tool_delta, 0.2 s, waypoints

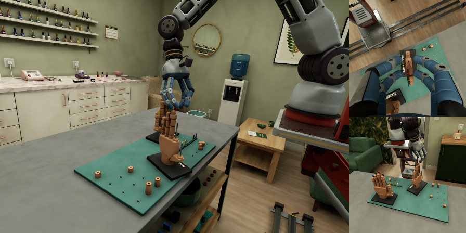R 27 147 622, 19 94 -29, -83 0 -56, 23, tips 18 -20 146, 18 20 147, -18 20 146, -18 -20 147. Camera 412, 3 30 95, 100 -9 0

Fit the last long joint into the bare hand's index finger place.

R513510484500498500501t500500500i500499500m500500500r500500500
